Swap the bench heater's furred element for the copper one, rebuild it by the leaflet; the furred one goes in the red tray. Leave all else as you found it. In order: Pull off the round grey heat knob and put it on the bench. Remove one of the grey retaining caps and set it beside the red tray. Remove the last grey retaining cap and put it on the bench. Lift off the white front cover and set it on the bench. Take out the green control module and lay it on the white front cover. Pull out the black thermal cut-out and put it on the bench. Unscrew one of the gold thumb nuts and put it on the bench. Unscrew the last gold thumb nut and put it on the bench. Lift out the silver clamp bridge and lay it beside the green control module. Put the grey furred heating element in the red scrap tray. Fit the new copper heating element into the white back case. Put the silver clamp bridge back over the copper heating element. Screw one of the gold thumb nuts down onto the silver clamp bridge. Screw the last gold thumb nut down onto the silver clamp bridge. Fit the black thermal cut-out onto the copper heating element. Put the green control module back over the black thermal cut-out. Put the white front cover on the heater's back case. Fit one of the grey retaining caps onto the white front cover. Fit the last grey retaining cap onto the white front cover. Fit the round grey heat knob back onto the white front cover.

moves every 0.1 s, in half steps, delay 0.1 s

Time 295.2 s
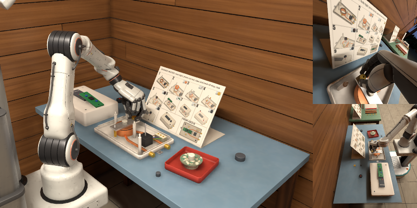C524 R475676614501600501589500454014t521547677i534582678m508583678r487557585l470557576e424571534

R503498500498608503500
R503500500498608503500i499493498r499501497l500501497
R503500500499608502500
R503498500500608503500r500502498l500501499
R503500500500610503500
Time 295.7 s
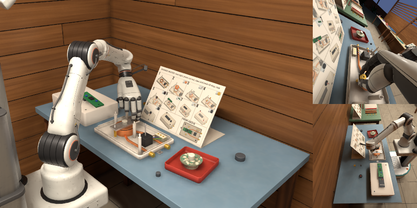C524 R475676614502600500506500400014t521547676i534582678m508583678r486558581l469559573e437586553

R503500500502608504500t502515495i498493497
R503498500503602502500t501507498i499496499m500496498
R501498498503596502500t500499500i500499500m500499500r500499500
R501498498503568502500t500498500i500501500m500501500
R501496498505498504500t500498500m500501500
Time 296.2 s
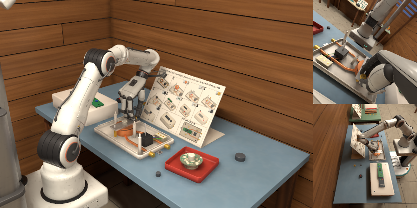C524 R476676614501600498422500438016t521547676i535583679m508585678r486559580l469559573e448590552

R501496498505436504500t500498500i500502500m500502500
R500496500503406500500t500497500i500503499m500503499
R500494500501396498500t500493500i499510499m500508499r500498504l500500503
R498494499498390499500t501495500i499510499m501508499r500499509l500499505
R498494499498390499500i499506500m501505500r500499508l500498504
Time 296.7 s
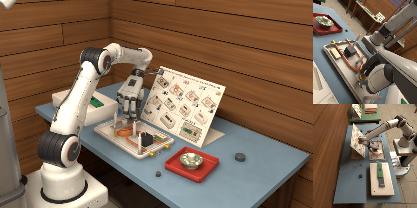C524 R476675614500600502479501402029t520541676i534591677m508591678r486557582l469559574e438587553

R498496499498390499500i500500501m501500500l501497507
R497496498498390499500r500500503
R497496498500392497500r500500503l500501504
R498496496501390498500r500500503l501500503
R498496496501392498500r500500503
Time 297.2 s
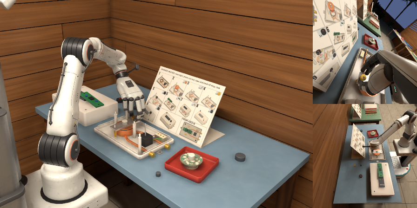C524 R476675614500600500574500432033t521539676i534593678m509593677r486557591l469557582e425573536

R497498498501394498500l501499501
R495498496501400498500l500499501
R496498495503404500500
R498498496503412500500t500504500i500494499m500496500
R498498496503426500500
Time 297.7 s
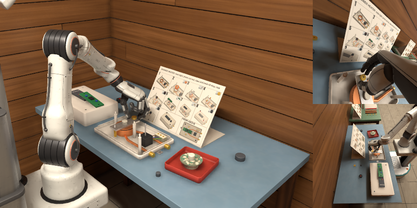C524 R475676614500600499598500522032t521539676i534593678m509593677r486557593l470555585e420564512

R498500496503434500500t500504500i500494500m500496500
R500500497504440501500t500504500i500496500m500496500
R501496498504464501500i500496500m500496500
R502496497t500503500i500495500m500496500
R500498497503498500500t500499500i500496500m500496500
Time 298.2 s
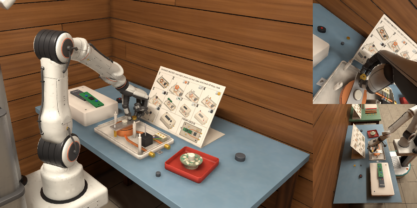C524 R475676614500600500575500566019t522545677i534584678m509586678r486557594l470555585e419563504

R501498498t500501500i499500500m499500500
Rt500507498i499498499m499497499r500500499l501501499
R500498497500506500500t501514496i499496498m499495497r500500496l501501496
R500500497499526502500t501513497m500495498
R501498498500550500500i499494498r500500496l501501496
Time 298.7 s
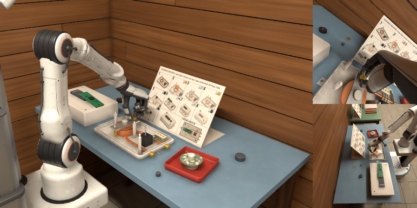C524 R475676614500600500578500563016t522547676i534583678m508584677r486557591l470556582e419563505

R501498498500560500500t501512497r500500496l501501496
R500498500498570499500t501513496i498493498m500495498r500500496
R503498500498582499500t501515495i498492497m500494497r499501496l500501497
R503498500498592499500r499501496l500501497
R503498500497598500500r500501496l500501497
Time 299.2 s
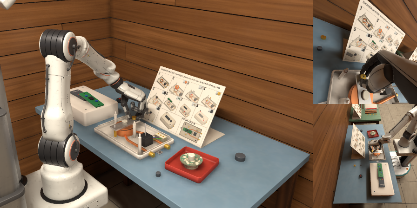C524 R475676614500600502600500501015t521547676i533583678m509584677r486557585l470558577e421566520

R503498500497602500500i499493498r500501496l500501497
R503498500497606500500
R503498500499608502500i499494498r499502498l500501498
R503498500498608503500
R503498500498608503500
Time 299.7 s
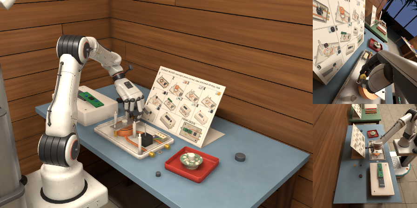C524 R475676614502600501555500416015t520547676i534582678m509584677r486559580l469559573e429579546

R503498500500608503500t504515496r500502499
R501498498500608503500
R502498497500610503500
R502498497502606501500t502510497i499494498m500495498
R501498498503600502500t500503499i500498499m500499499r500499500
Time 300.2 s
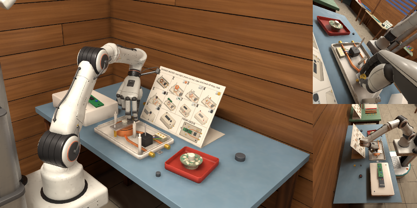C524 R476676614502600499456500410015t521548676i534583678m509585677r486561579l469559572e444590554

R501498498505590504500t499499500i500501500m500501500
R501496498505534504500t499498500m500501500
R501494498503462502500t500498500i499502500m500502500
R498496499502416501500t500497500i500502500m500502500
R498496499502398501500t500495500i500507500m500506500r500499502l500499502
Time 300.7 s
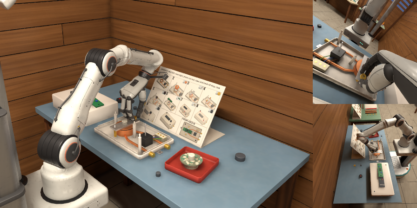C524 R476676614501600500435501424020t521546676i534586678m509588677r486560580l469559572e445590553

R500494500500392500500i500507500m500506500r500498506l500498505
R498494499498390499500t501496500m500504500r500499505l501496506
R497496498500390497500i500502500r500499509l501498507
R498496496500390497500l500500505
R498494496498390499500t500499501r500499506l500501504
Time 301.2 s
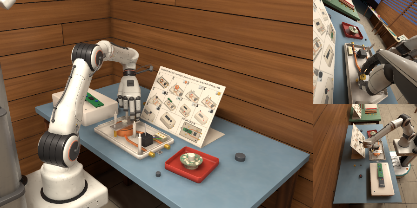C524 R476675614500600501530501405032t521540676i534593678m509594677r486558588l469556580e431580547

R500496497498390499500l501500502
R498496499500392497500r500500503l501500502
R497498498501396498500l501499502
R496498495503398500500
R496500495503400500500
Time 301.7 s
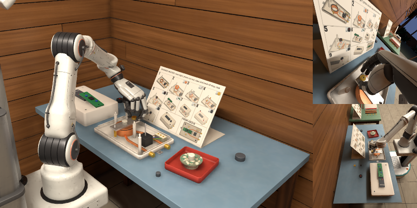C524 R476675614500600499597500476033t521539677i534593678m509594677r486557594l470556584e422567523

R496500495503404500500t500503500i500498500m500499501
R498498496503416500500t500506500i500495500m500496501
R498498496503428500500
R498500496504436501500t500505500i500495500m500494500
R500498497504452501500t500505500i500495500m500494500
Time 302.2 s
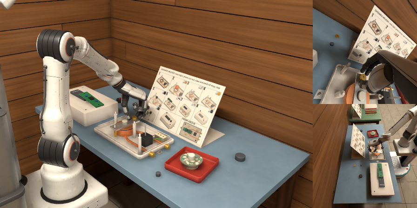C524 R475676614500600498585501553024t521545677i534589678m509590678r486557594l470556585e419563506

Rt500501500i500495500m500494500
R501498498503494500500t500499500i500495500m500494500
Ri499495500m500500499
R501500498502514501500t500502499i499499500m500498499
R500500497500540500500t500510498i499498499m500495498r500500498l500500499
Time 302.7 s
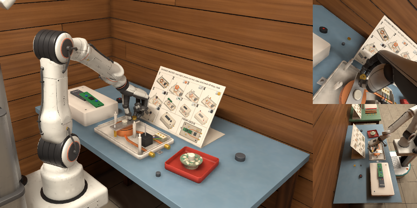C524 R475676614500600500576500565018t522545677i534583679m509585679r486557594l470556585e419563504

R500498497500556500500t501516496i499495498m500492497r500500496l500500496
R501498498500566500500t502520494i498491497m499490496l501500496
R503500500498576499500r500500496l501501496
R502498501498588499500i498491497m499490496r499500496l501501496
R503498500498596499500r499500496
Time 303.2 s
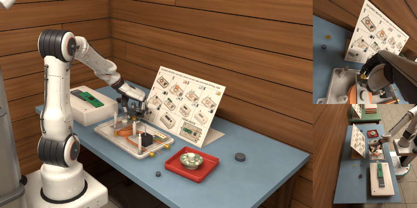C524 R475676614500600502600500509014t522547677i533583678m508583678r486557589l470556580e421565518

R503498500497600500500t501518494r500501496l500501497
R503498500496604502500t501519494r500501496l500501497
R503498500496604502500
R503498500499608502500r500501496l500501497
R503498500499610502500
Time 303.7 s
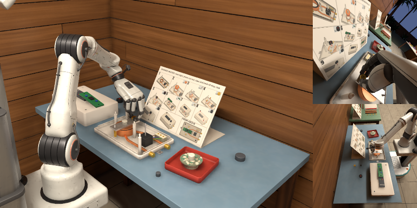C524 R475676614501600501563500423014t521547677i533582678m508583678r486558583l470558575e428577544

R503498500499608502500
R503500500500606503500r499502498l500501499
R503500500502608504500
R503498500503608502500t502517495m500491496
R501498498502602501500t501508498i499496499m500496498
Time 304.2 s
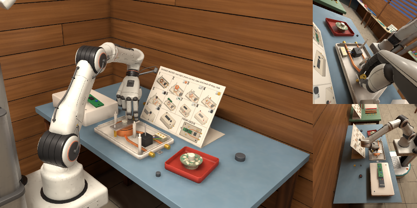C524 R476676614501600500465500406014t521548676i534583678m508584678r486560580l469559573e443590554

R501498498503598502500t500499500i500499500m500499500r501499501l500499501
R502498501505568504500t500499500i500501500m500501500
R500498500505494504500t500498500i500501500m500501500
R500496500503432502500t500498500i499502499m500502500
R500494500503404500500t500496500i499502499m500503500
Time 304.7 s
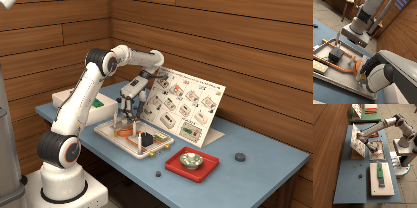C524 R476676614500600500430500429019t521546677i534585679m508586679r487559581l468558573e446590553

R500494500501396498500t500493500i500509499m500508499r499499505l501498503
R498494499498390499500t501495500i500509500m500508499l502497505
R497496498498388499500i500506500m500504499l501498508
R500496497498390499500i500501500r500500503
R500494497500390497500i500498500m501498500r500500503l500500505
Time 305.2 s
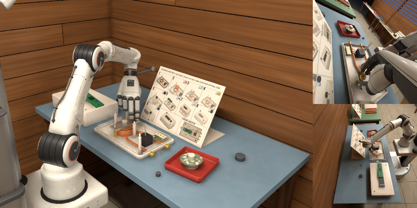C524 R476676614499600501522501403034t521540677i533595678m508595678r486558586l469556580e432581548

R497496498500392497500r500500503
R497496498500392497500r500500503l501500502
R497496498501394498500r500500503l501500502
R497496498501394498500r500500503
R495498496501400498500r500500503
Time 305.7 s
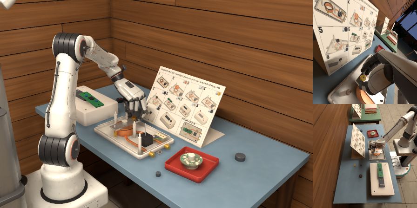C524 R476675614500600500595500469033t521539677i533593678m509593678r486558591l470555584e422568525

R496500495503404500500r500499502
R498500496503414500500t500505500i500495500m500495500
R498498496503426500500
R498498496502432501500t500505500i500495500m500495500
R500498497504442501500t500504500i500495500m500495500
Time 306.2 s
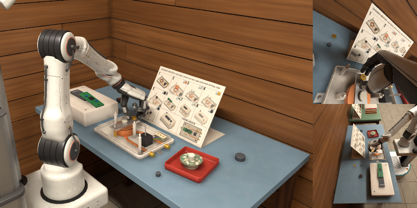C524 R475676614500600499588500548024t522544677i533589678m509589678r486557594l470555585e420563506

R502498497504466501500t500504500i500495500m500495500
R502498497503490500500t500504500i500495500m499500500
R501498498t499499500i500495500m500501500
Rt500505498i500498499m500497498l500500499
R501498498502506501500t500511497i499496498m500493498r500500496l500500496
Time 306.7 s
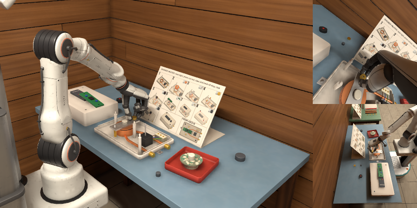C524 R475676614501600500575500566019t522545677i534583679m509587678r486557594l470555585e419563504

R500500497500528500500t500509498i499498499m500495499l501500496
R501498498500550500500t501510498i499497499r500500496l501501496
R500498500500562500500t501511497i499495498m500495498r500500496l501501496
R500498500498572499500t501513496i499494498m499494497r500500496
R503498500498584499500t501514496m499493497r500501496l501501497
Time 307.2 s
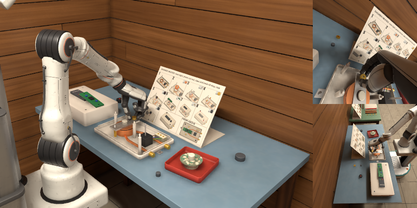C524 R475676614500600501595500532016t522547676i534583678m509585678r486557588l470556579e420564512

R503498500498594499500t502517495i498493498m499492497r500501496l500501497
R503498500497600500500r500501496l500501497
R503498500497600500500m500494498r499501496l500501497
R503498500497606500500l500501497
R503498500499608502500r499502498
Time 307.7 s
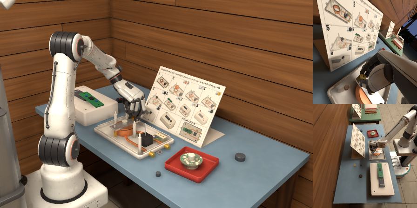C524 R475676614501600501583500444015t522547677i533583678m508584678r486558582l470558574e425573537

R503500500499610502500
R503500500499610502500
R503500500500610503500m500493497r500502499l500501499
R503500500502606504500
R501500498502606504500
